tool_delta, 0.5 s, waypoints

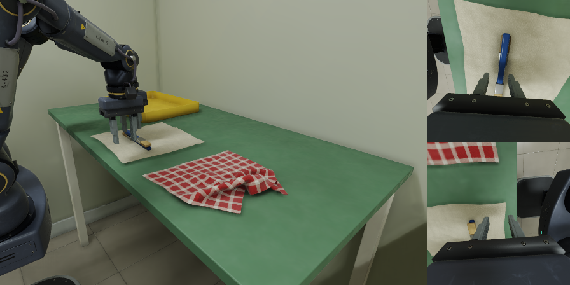R -252 268 717, 0 100 0, -76 0 -66, 43. L -279 283 871, 0 100 1, 75 -1 66, 42. Base. Camera 340, 1 36 93, 100 -3 0

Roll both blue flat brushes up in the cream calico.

R471501500500500500500 L577426485500500500501 B500500500
